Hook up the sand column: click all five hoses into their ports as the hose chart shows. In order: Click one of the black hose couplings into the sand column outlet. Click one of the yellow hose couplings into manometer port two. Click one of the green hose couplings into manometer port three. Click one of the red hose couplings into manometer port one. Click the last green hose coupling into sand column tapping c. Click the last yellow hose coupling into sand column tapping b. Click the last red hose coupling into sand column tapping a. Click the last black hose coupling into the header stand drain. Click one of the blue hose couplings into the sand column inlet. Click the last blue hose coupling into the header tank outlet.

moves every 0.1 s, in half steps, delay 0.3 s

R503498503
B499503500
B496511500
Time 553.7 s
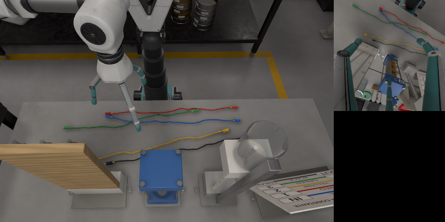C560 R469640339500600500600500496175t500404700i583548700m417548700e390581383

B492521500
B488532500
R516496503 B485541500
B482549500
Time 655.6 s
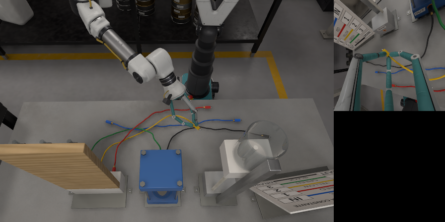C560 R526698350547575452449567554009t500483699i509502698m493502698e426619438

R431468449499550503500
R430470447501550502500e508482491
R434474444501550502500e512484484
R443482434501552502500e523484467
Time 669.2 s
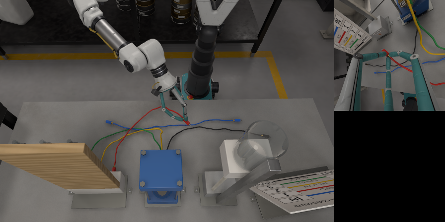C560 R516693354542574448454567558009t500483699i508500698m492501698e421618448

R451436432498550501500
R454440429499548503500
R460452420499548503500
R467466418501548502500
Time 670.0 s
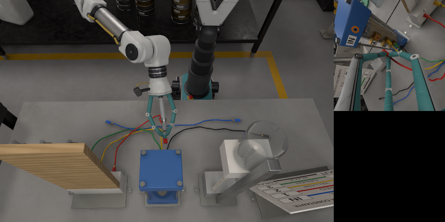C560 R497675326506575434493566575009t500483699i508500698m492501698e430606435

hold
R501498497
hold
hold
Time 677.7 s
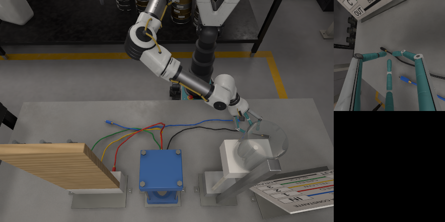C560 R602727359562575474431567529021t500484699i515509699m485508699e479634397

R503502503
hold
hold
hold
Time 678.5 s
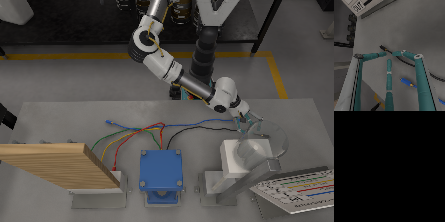C560 R603729359562574476431567528021t500484699i515509699m485508699e481636397

R550514484500482500500
R543522488500486500500
R527528493
R515528500
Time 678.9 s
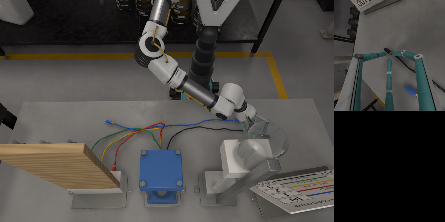C560 R612730356564575483428567520021t500484699i515509699m485508699e487644397

R506522500
R503516501
R503510501498500501500
hold
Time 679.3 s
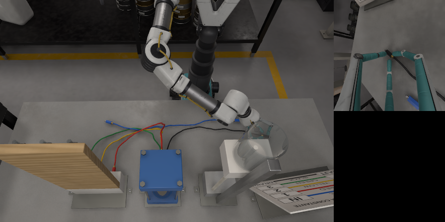C560 R615734356565575485428567518021t500484699i515509699m485508699e490649397

Ri500501501
Rm500502501
Ri501502501m500503501
Ri501503501
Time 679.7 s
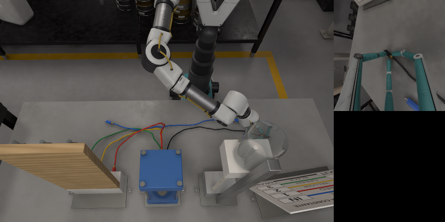C560 R615736355565574485428567517018t500484699i513506699m486506699e491650397

Ri478489492m523490492
hold
Rm519491493
Ri484498495m516498495
Ri485501496m515501496
hold
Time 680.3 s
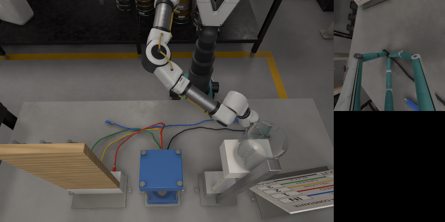C560 R615736355565575485428567517009t500483699i508500697m492500697e491651397

R501498502
hold
hold
hold
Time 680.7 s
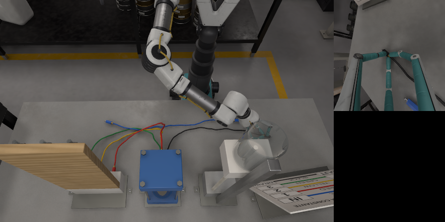C560 R615736355565575485428567517009t500483700i508501698m492501698e491651397

R501480502
R498462501500502500500
R477442493500514500500
R451436484500530500500
R430438478500542500500e462380491
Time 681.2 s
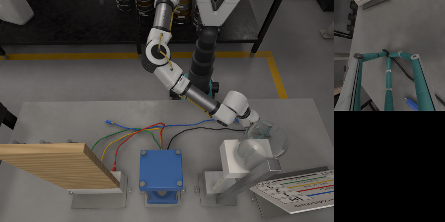C560 R615734355565574485428567518009t500483700i508502698m492502698e490649397

R422448479500546500500
R421456477501548502500
R421464477503548501500
R422466473501550502500
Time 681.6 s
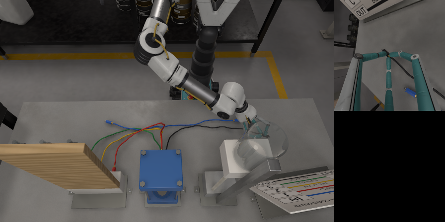C560 R606725352562574474432567529009t500483700i508502698m492502698e486637396

R422468473500550500500
R424472472500550500500e454496515
R424478472500550500500e464504514
R424488472501550502500e472508511
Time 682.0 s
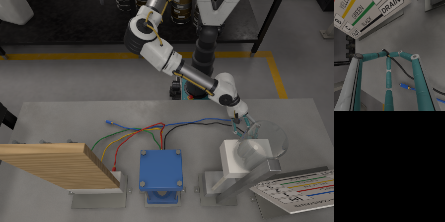C560 R591719346551574457444567549009t500483699i508502698m492502698e477624397

R424496472499550503500e476514510
R424506472499550503500e483520507
R424512472498550501500e487520506
R427520469500550500500
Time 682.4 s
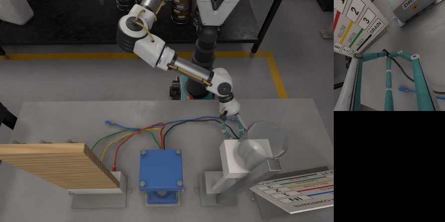C560 R576717340536575444460567563009t500483700i508502698m492502698e471625399

R430528466500548500500
R439536452499548503500
R449540445499548503500
R467532450499538503500
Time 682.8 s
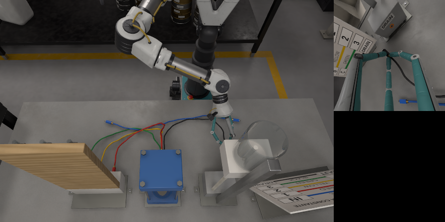C560 R564719335522575437477567571009t500483700i508502698m492502698e470628400

R482522464500526500500
R493510477500514500500
R496504489
R501500496498504501500
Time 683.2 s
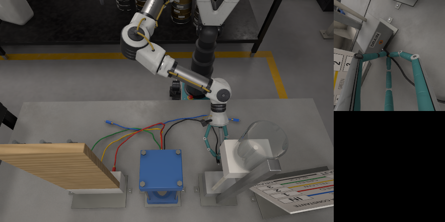C560 R555726326505575434495567574009t500483700i508502698m492502698e473634399

hold
R503498501
hold
hold
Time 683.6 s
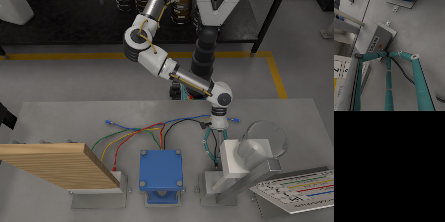C560 R554727323502574433498567574009t500483699i508502698m492502698e476636399

R500496494503500501500e503490497
R500496485504500501500
R499494477506500500500
R499498477
R500500481504498501500
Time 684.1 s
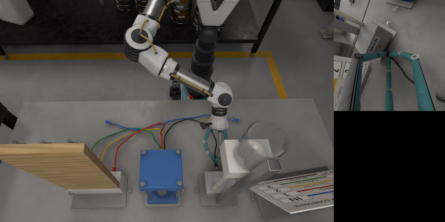C560 R554727322501575434498566575009t500483699i508502698m492502698e476635398

R503504489
R506506492
R506506494500500500500
R506506494
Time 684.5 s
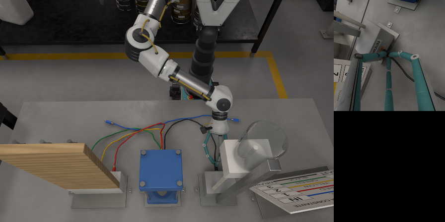C560 R553727319502577436498564577009t500483699i508502698m492502698e477635398

R504502492
R500494487
R497484484i487496495m514497495
R496480482
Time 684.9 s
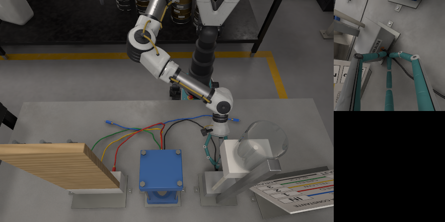C560 R554729318502577436498564577008t500483699i506504698m494503698e479636397

R498482482i487493494m514494494
R498488482i487490494m514491494
hold
hold
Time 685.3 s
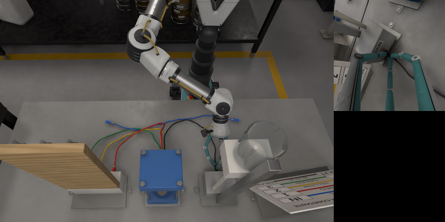C560 R554727316502577437498563577012t500483700i506508699m494508699e478635397

R498494488
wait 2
R500492485
R500490485
R500488481
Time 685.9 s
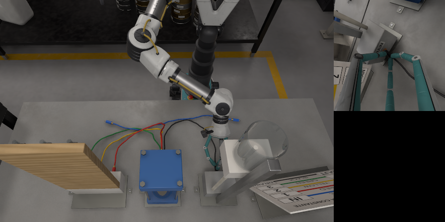C560 R554727316502578437498563578012t500483699i507508699m493508699e479635397

R499488477
R498488475
R498488473
hold
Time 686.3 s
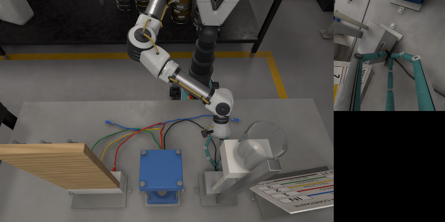C560 R554726316502578437498563578013t500483699i507509699m493509699e479635397

R498494482
R499498484
R500500485
R499504492
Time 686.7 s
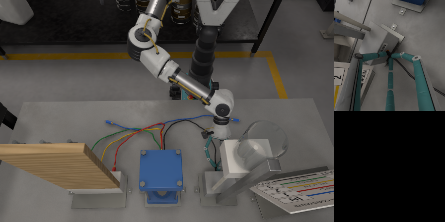C560 R554725314502578437498563578014t500483699i507510699m493510699e479634397

R500504500
R501508510
R502510518i485490494m514491494
R501506516i485494494m514494495
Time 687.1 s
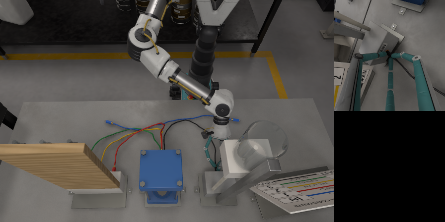C560 R554726315502578437498563578012t500483699i508508699m494508699e479635397

R502502514i485498495m514499495
Ri485500495m515501495
hold
hold
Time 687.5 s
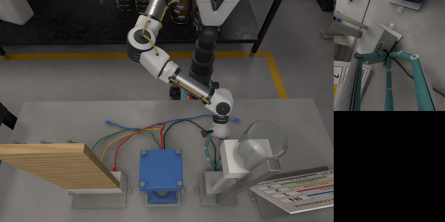C560 R554727316502577436498564577007t500483699i507501698m494501698e478635398

R502498506t500501500i507507501m491507501
Ri509509502m489509502
R501492504i510509502m487509502
R501482504i505504501m495503501e499484498
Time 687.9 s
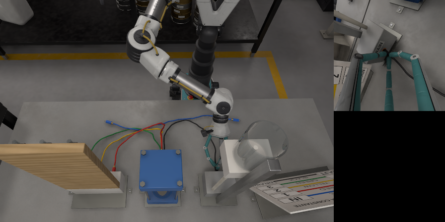C560 R554727317502577436498564577007t500483699i507501698m494502698e478635398

R500462515t500499500i500499500m501499500e490474501
R503444528500498500500i498498500
R509438554500484500500m502498500
R516444575500468500500
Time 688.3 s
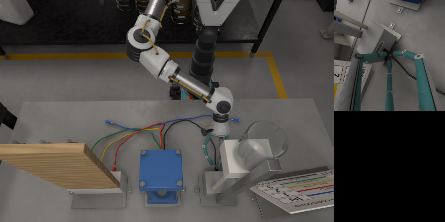C560 R554725318502577436498564577023t500484699i516510700m484510700e478633398

R522464581500456500500
R524482574498452501500e443482525
R528496567498450501500e450486522
R528498560499450498500e457488522
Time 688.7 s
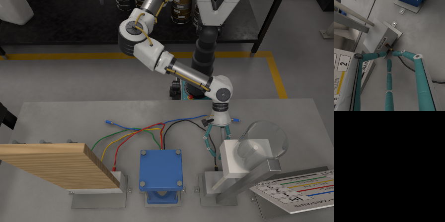C560 R556716328511577437487564576020t500483699i514509700m486508700e470628400

R526500561499450498500e459488522
R525500559499450498500
R528502560499450498500
R527500559499450498500
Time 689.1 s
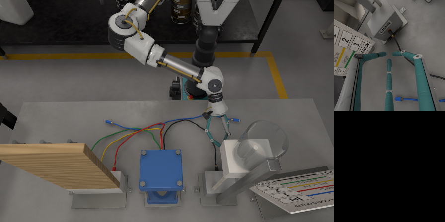C560 R562715338528576442466565568020t500483699i514509700m486508700e462625404

R529502558500448500500
R527504559500450500500e486474509
R529506558499450498500e497470503
R529508558499450498500e502470499
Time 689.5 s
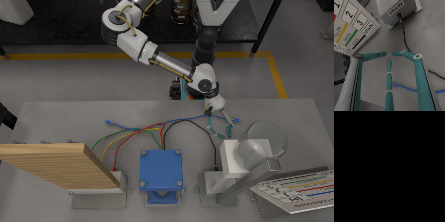C560 R567716349544576452448565555020t500483699i514509700m486508700e458623406

R529512558501450497500e502486499
R528512556499450498500e493516504
R530514553499450498500e477558514
R530520555499448498500e476586516
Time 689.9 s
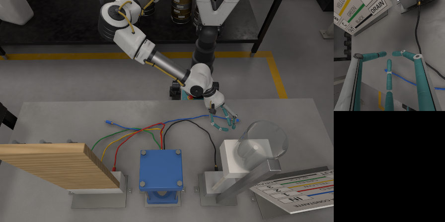C560 R572718359556576467435565539020t500483699i514509700m486508700e458619406

R533532557499448496500e477610520
R530544555499450496500e487612519
R525544545499462496500e498592513
R518536530499474498500
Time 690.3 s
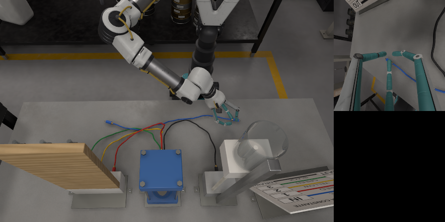C560 R577721369564575484427566519020t500483699i514509700m486508700e456628408

R512522517499486498500
R506514511500492500500
R504504507
hold
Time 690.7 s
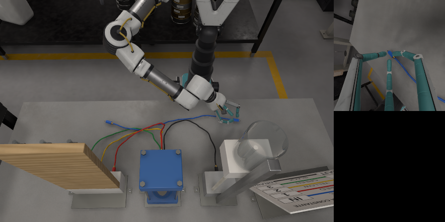C560 R580728375566575495426567506020t500483699i514509700m486508700e456639409

hold
hold
hold
R508512504500502500500
R514526504500504500500
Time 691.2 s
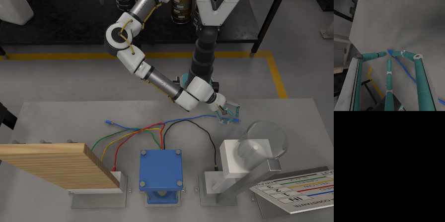C560 R581729376567574497426567504020t500483699i514509700m486508700e456641409

R514534504
R509532503
R504526505
R501518504
R501510502
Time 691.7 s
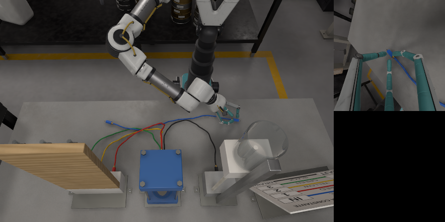C560 R582732376567574496426567505020t500483699i514509700m486508700e458643408

hold
Rm500502500
hold
Ri501503501
